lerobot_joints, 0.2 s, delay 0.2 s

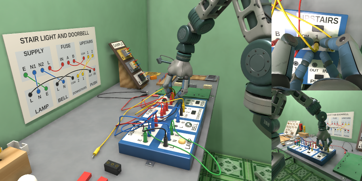R joints -7 88 22 115 -12 35 91, 343 -350 75, 18 -10 -98, -95 -27 -15, 27, tips 0 -23 158, 22 0 157, 0 23 157, -23 0 157. Torso joints 573. Base. Camera 651 449 396, -16 -93 -33, -98 18 -5
{"j1.pos": -6.9, "j2.pos": 87.8, "j3.pos": 21.9, "j4.pos": 115.3, "j5.pos": -11.7, "j6.pos": 35.0, "j7.pos": 91.5, "grip.pos": 17, "thumb_x.pos": 0.0, "thumb_y.pos": -23.2, "thumb_z.pos": 157.9, "index_x.pos": 22.0, "index_y.pos": 0.0, "index_z.pos": 157.0, "middle_x.pos": 0.0, "middle_y.pos": 23.3, "middle_z.pos": 157.1, "ring_x.pos": -22.9, "ring_y.pos": 0.0, "ring_z.pos": 157.1, "t1.pos": 573.0, "forward.pos": 0.0, "left.pos": 0.0, "turn_left.pos": 0.0}

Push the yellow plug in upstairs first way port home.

{"j1.pos": -5.0, "j2.pos": 76.6, "j3.pos": 26.7, "j4.pos": 105.8, "j5.pos": 0.0, "j6.pos": 47.6, "j7.pos": 93.3, "grip.pos": 4, "thumb_x.pos": 0.0, "thumb_y.pos": -15.6, "thumb_z.pos": 154.9, "index_x.pos": 14.0, "index_y.pos": 0.0, "index_z.pos": 153.7, "middle_x.pos": 0.0, "middle_y.pos": 14.1, "middle_z.pos": 153.8, "ring_x.pos": -13.7, "ring_y.pos": 0.0, "ring_z.pos": 153.8, "t1.pos": 573.0, "forward.pos": 0.0, "left.pos": 0.0, "turn_left.pos": 0.0}
